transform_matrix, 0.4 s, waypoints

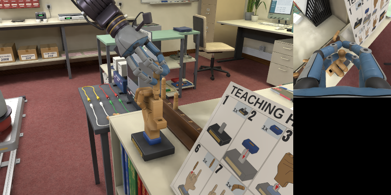R 784 -240 257, 50 -51 -71, -71 -70 0, 0, tips 18 -6 146, 18 7 146, -18 15 146, -18 -16 146. Camera 529 -791 460, 34 85 -41, 93 -37 -1
matrix: 0.497 -0.712 0.496 0.784 -0.502 -0.702 -0.506 -0.240 0.708 0.002 -0.706 0.257; gripper: 0.000; thumb: 0.018 -0.006 0.146; index: 0.018 0.007 0.146; middle: -0.018 0.015 0.146; ring: -0.018 -0.016 0.146

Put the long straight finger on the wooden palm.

matrix: 0.497 -0.712 0.496 0.784 -0.501 -0.702 -0.506 -0.240 0.708 0.002 -0.706 0.243; thumb: 0.018 -0.004 0.145; index: 0.018 0.004 0.144; middle: -0.018 0.011 0.145; ring: -0.018 -0.012 0.145
